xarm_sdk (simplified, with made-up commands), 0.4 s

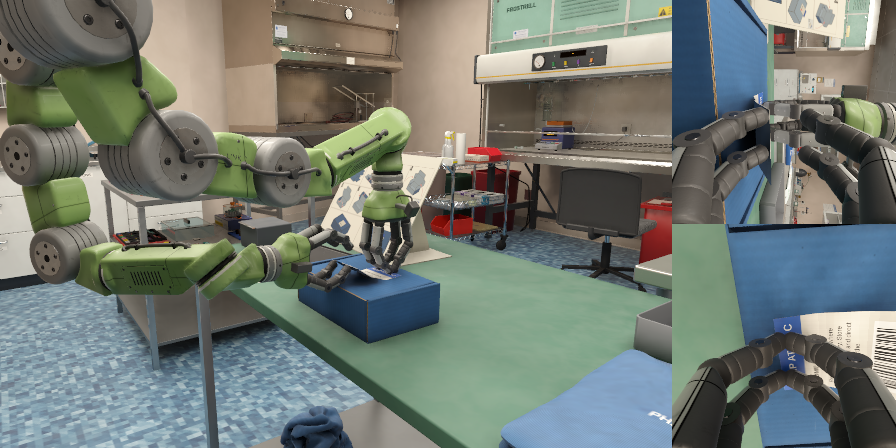R 605 -24 92, 1 0 -100, -100 4 -1, 0, tips 18 -4 146, 18 7 146, -18 7 146, -18 -4 146. L 499 -16 124, 98 17 -12, 12 -1 99, 26, tips 18 21 146, 18 -21 146, -18 -22 146, -18 21 147. Base. Camera 6 -784 383, 52 82 -21, 84 -54 -1
right.set_servo_cartesian([605.3, -24.2, 91.6, -179.7, 0.2, -92.5])
right.set_gripper_position(0)
right.move_thumb(18.5, -4.1, 145.9)
right.move_index(18.4, 6.6, 146.1)
right.move_middle(-18.4, 6.7, 146.3)
right.move_ring(-18.4, -4.1, 146.0)
left.set_servo_cartesian([499.3, -15.6, 123.9, 96.9, -1.9, 99.4])
left.set_gripper_position(172)
left.move_thumb(18.4, 20.6, 146.5)
left.move_index(18.4, -20.9, 146.5)
left.move_middle(-18.4, -21.5, 146.4)
left.move_ring(-18.4, 21.3, 146.7)
base.move(0.0, 0.0, 0.0)

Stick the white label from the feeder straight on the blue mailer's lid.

right.set_servo_cartesian([603.4, -25.4, 82.9, -180.2, -0.4, -95.0])
right.move_thumb(17.9, 5.1, 141.7)
right.move_index(18.4, -7.0, 139.7)
right.move_middle(-18.4, -8.3, 139.8)
right.move_ring(-18.4, 9.2, 139.7)
left.set_servo_cartesian([497.1, -14.0, 123.0, 96.7, -1.9, 99.9])
left.set_gripper_position(173)
left.move_thumb(18.4, 20.8, 146.5)
left.move_index(18.4, -21.4, 147.1)
left.move_middle(-18.4, -22.0, 146.5)
left.move_ring(-18.4, 21.2, 146.8)
base.move(0.1, 0.0, 0.0)
